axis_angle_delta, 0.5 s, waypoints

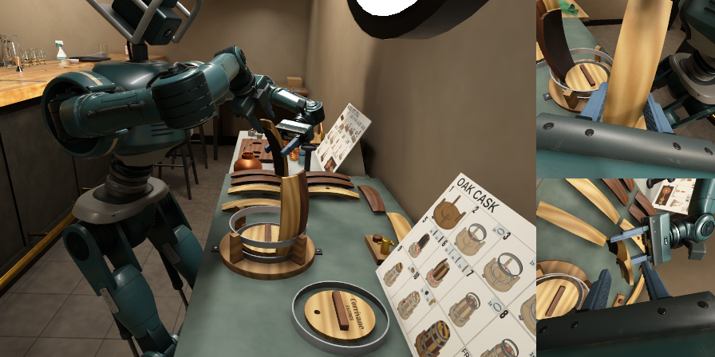R 316 141 307, 19 61 -77, 22 73 64, 46. L 332 196 212, -27 -87 -42, -95 30 0, 50. Base. Camera 705 -790 531, -35 87 -36, 92 38 4

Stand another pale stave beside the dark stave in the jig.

right position: 0.4 1.4 -1.5; rotation: 0.68 -0.41 -0.60 0.7; gripper: 0.5
left position: 0.0 0.0 0.0; gripper: 4.0
base: 0.0 0.0 0.0
